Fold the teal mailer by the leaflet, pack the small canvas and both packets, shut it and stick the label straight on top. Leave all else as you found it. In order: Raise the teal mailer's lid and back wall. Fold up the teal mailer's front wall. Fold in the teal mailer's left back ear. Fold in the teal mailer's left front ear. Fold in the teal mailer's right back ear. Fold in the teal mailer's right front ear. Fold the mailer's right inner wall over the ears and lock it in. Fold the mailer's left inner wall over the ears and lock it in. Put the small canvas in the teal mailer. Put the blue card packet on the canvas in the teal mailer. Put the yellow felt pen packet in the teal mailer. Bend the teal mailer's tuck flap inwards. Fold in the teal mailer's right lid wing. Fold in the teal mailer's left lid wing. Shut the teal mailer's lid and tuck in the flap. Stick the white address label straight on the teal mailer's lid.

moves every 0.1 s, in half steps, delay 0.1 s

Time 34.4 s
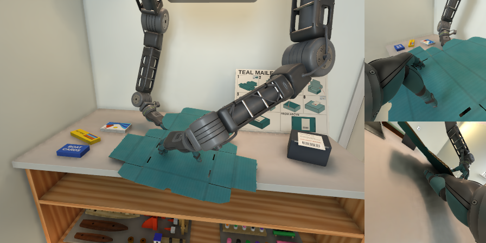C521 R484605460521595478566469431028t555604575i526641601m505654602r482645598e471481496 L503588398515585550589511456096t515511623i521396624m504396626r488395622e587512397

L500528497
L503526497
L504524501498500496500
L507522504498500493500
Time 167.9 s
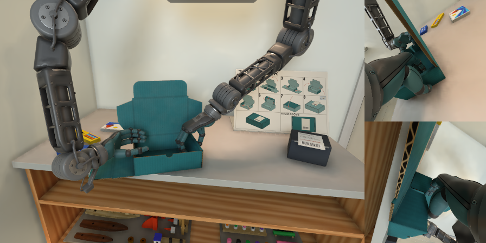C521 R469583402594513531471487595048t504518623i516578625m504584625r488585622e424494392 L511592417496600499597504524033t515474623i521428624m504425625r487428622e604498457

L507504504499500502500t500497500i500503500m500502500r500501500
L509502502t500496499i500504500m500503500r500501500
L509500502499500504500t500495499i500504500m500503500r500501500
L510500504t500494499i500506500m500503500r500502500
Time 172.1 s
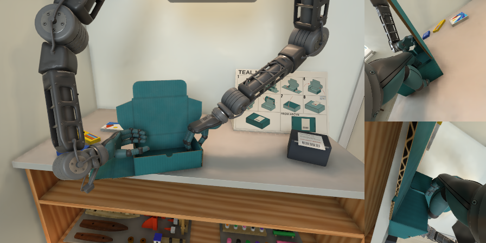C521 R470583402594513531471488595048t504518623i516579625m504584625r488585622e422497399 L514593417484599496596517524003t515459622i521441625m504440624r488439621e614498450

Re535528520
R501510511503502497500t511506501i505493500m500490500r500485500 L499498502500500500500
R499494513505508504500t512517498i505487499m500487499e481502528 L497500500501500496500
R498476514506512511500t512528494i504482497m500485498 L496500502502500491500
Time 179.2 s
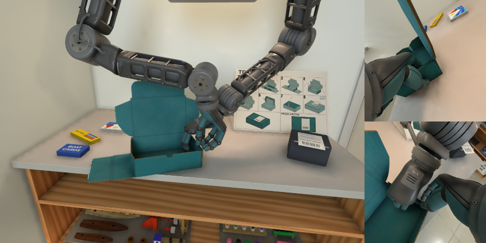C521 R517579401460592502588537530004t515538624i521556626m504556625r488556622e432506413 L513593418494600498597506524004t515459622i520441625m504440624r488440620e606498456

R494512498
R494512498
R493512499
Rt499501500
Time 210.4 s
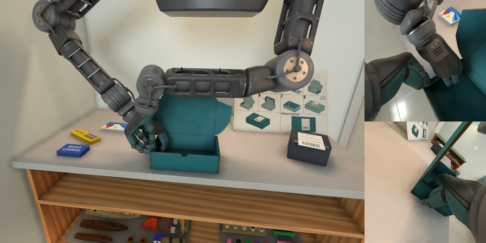C521 R476593416504600500600496498010t515547623i521572625m504571624r487570621e392487446 L476580396536593509592466480000t515462625i521454624m505459621r487453622e570520389

hold
hold
Rt499485501i500509500m500510501r501507500 L525530498500498494500
Rt499475501i500514500m500515501r501509500 L518518497500494494500
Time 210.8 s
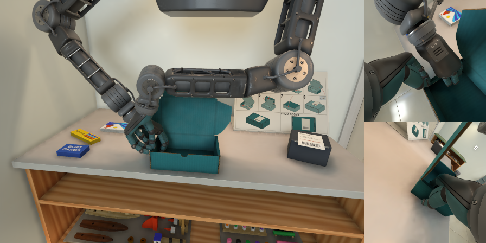C521 R476593416504600500600496498011t515546623i521573625m504572624r487571621e392487446 L476580396536593509592466480000t515462625i521454624m505459621r487453622e570520389

Rt500476501i500513500m500515501r501511500 L510506498498492496500
Rt500484500i500503500m500504500r500506500 L503492500500494497500
R503496500i500494500m500495500r499499500 L501480498i499505497m499496502r500496500
R504496498t500497500i500490500m500490500r499495500 L501472496i499506497
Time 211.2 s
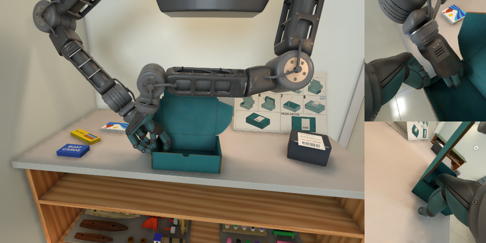C521 R476593416504600500600496498050t515521624i521585625m504586625r488582621e392487446 L477579396539592511592463485000t515460624i521452625m505455623r487453622e570520389

R504496498i500492500m500491500 L502472494m500499500
R507496498r500497500 L505478494
R506496500 L504488495
Rm500499501 Lm500501500
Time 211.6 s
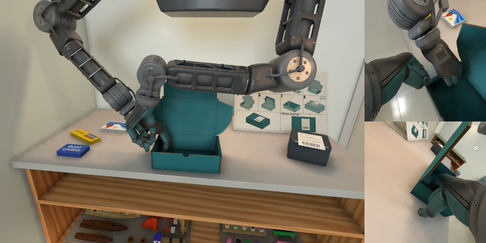C521 R477592416504600500600496498042t515519624i521576625m504576625r487576621e392487446 L478574395538592511592464485000t515458624i521450625m504453623r487449622e570520388

hold
Lt501491497i499506498m500500501
L500500500t500498499i500501499m500498501
hold
Lt500498499i500502499
hold
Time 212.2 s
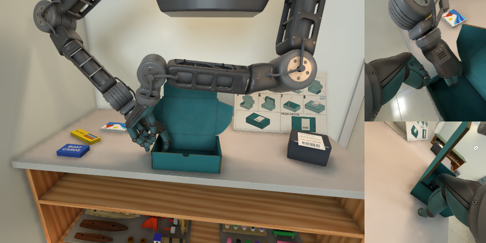C521 R477592416504600500600496498041t515519624i521575625m504575626r487576621e392487446 L478573395538592511592463485000t515459624i522449625m504452624r487449622e570519388

hold
R498500499
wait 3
R500496500 L500496500
R500484500e498482496 L500482500e502482501
R499466502e500464497 L500466500e502464501
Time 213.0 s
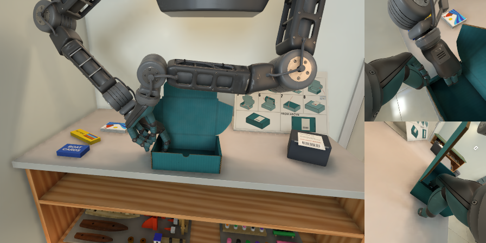C521 R477592416504600500600496498041t515519624i521575625m504575626r487576621e392486446 L478573395538592511592463485000t515459624i522449625m504452624r487449622e570519388

R498454499e498452499 L500454500e501454498
R500450500e499454502 L500452500e501456498
R502454501e499456502 L500454500e500458500
R500466503e503462500 L500464500e502458501
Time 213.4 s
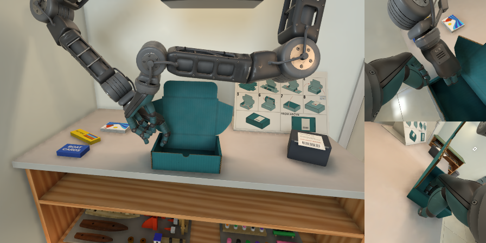C521 R477583416504600500600496498041t515519624i521575625m504575626r487576621e391478446 L478564395538592511592464485000t515459624i522449625m504452624r487449622e571511388

R500484500e504478498 L500482500e502472501
Lt500497499
Li499503499
hold
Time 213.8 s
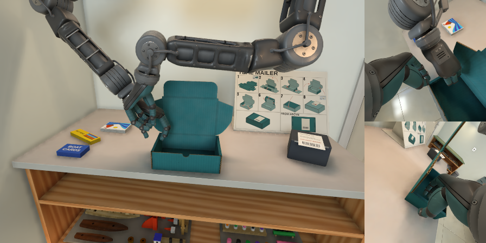C521 R477579416504600500600496498041t515519624i521575625m504575626r487576621e392473445 L478560395538592511592463485000t515459624i522449625m504452624r487449622e570505388

hold
R493494502t500495500i500505500m500505500r500505500 L519500493m500499501
R485488505t500489500i500511500m500511500r500511500 L540500487t500505501i500494501m499491502r500492502
R478484504 L559500485t500522502i501478502m499479503r500481502
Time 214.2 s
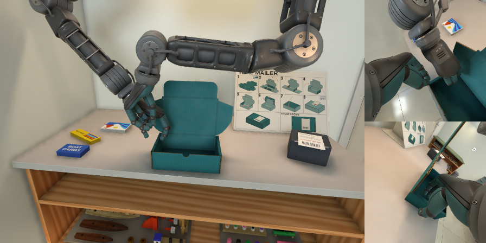C521 R477578416504600500600496498043t515518624i521576625m504576626r487577621e391472445 L479559394538592511592464485000t515459624i521449625m504451624r487449622e572506388

R475484502t500493500 L567500487499500502500t500532501i502462501m500463501r499470501
R473484497 L579504492498498506500t500531500i499472500r500470499
R474484488500496500500t500496500i500504500m500504500r500504500 L589508499492498512500i499481498r501480498
R472488454499478502500t500485500i500515500m500516500r500515500 L602510505488498519500m500492499r501490498
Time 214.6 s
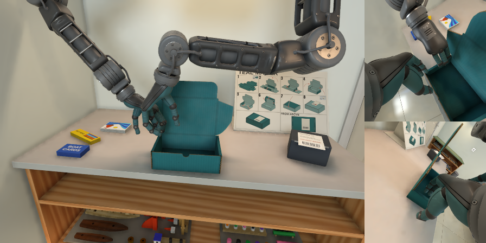C521 R472575417504600500600496498063t515508624i521586625m504586626r487587621e388467445 L492560392536593510593465486054t515487625i522417627m504418627r486420623e586506388

R471490418499454502500t501483499i500516500m500519500r500518500 L611510510486496525500
R468492400499434502500t500485499r500514500 L620512509486496528500
R465494413499426502500i500505499 L621512511488498526500
R455496460499434502500 L625514512493498520500
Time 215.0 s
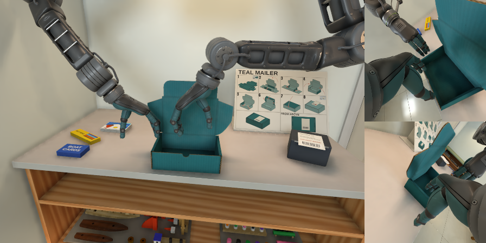C521 R465573403503600500596497526096t515492624i521603625m504604626r487604622e388469437 L514562393520598502598480491070t515496625i521411626m504411626r487411621e617501394

R447498512500446503500t500499500 L631514511498498517500
R442500560500456503500 L638516512501500514500
R440500586499460502500 L640514511502500513500
R441502603499462502500 L622512509502500513500
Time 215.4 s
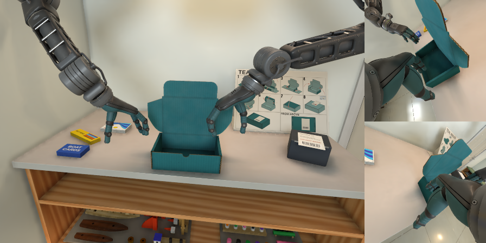C521 R455572402502600500578498563096t515488623i521604625m504605626r487606622e388469432 L541564395506600499599493491070t515496625i521411626m504410626r487410621e644481400

R442504609500464503500 L597510505502500510500
R443508613500462503500 L555508504
R445514620502460501500 L520504499
R448518632500460500500
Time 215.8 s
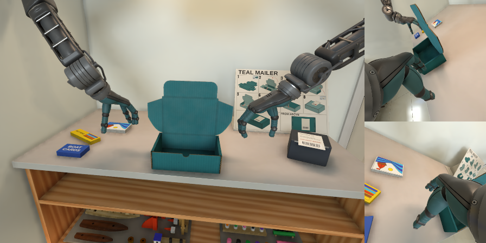C521 R443573424501600500558500582096t515489623i521604625m504605626r487606622e384459438 L561566396500600499600500491070t515496625i521411626m504410626r487410621e655463400

R448520641499460502500
R452522642499462502500
R458522633500466503500
R465518613502470501500
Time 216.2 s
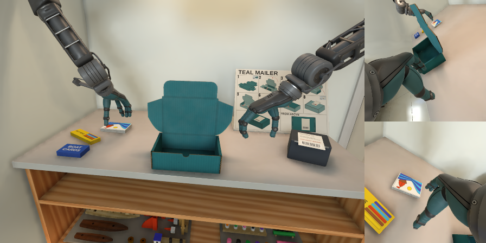C521 R432577453501600499532500595096t515489623i521604625m504605626r487606622e382454443 L561566396500600500600500491070t515496625i521411626m504410626r487410621e655463400

R472514590500476500500
R482508551500486500500
hold
hold
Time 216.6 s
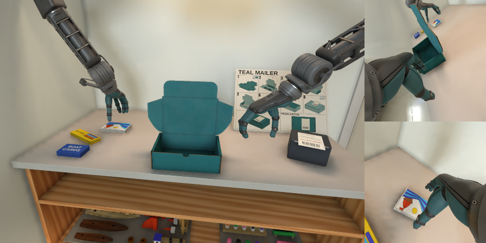C521 R426580472500600500515500599096t515489623i521604625m504605626r487606622e383454446 L561566396500600500600500491070t515496625i521411626m504410626r487410621e655463400

hold
hold
hold
R497536503t500499500i500502500m500501500r500501500
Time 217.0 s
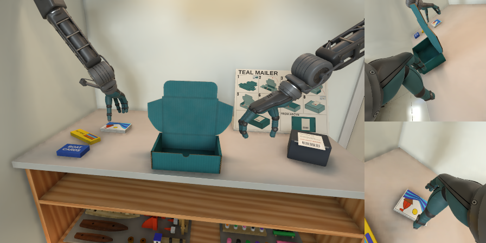C521 R426580472500600500515500599096t515489623i521604625m504605626r487606622e383454446 L561566396500600500600500491070t515496625i521411626m504410626r487410621e655463400

R495568506500498500500
R499570504
R499548502e517538496
R497528500
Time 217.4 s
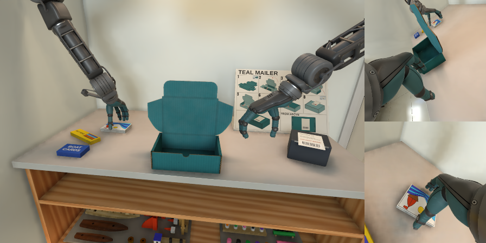C521 R426591472500600500514500599096t515488623i521605624m504606626r487607622e386462447 L561566396500600500600500491070t515496625i521411626m504410626r487410621e655463400

R500518500
R502510501
hold
hold
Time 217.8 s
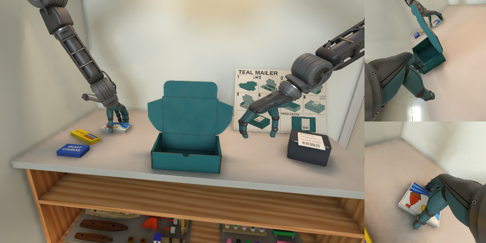C521 R425594473500600500514500599096t515488623i521605624m504606625r487607622e388466446 L561566396500600500600500491070t515496625i521411626m504410626r487410621e655463400

Rt500507502i500498501m500495500r500495500
hold
Rr500495500
Rt500504500i500498501m500495500r500495500
Ri500494500m500494500r500495500
